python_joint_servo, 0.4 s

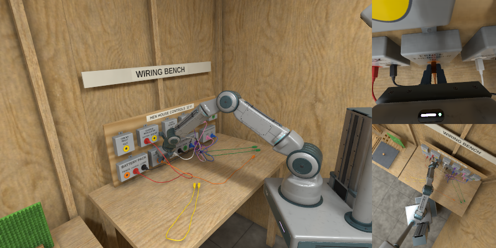R joints 32 52 12 80 -51 22 57, 715 -330 78, 44 -37 -82, -64 -77 0, 12. Torso joints 520. Base. Camera 445 765 658, 9 -95 -31, -100 -8 -5
arm.servo_j([0.553, 0.900, 0.216, 1.391, -0.896, 0.380, 0.991])
arm.gripper.move(0.012)
torso.move(0.520)
base.move(0.000, 0.000, 0.000)

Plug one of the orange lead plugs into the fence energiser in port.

arm.servo_j([0.538, 0.890, 0.193, 1.407, -0.904, 0.366, 1.020])
arm.gripper.move(0.031)
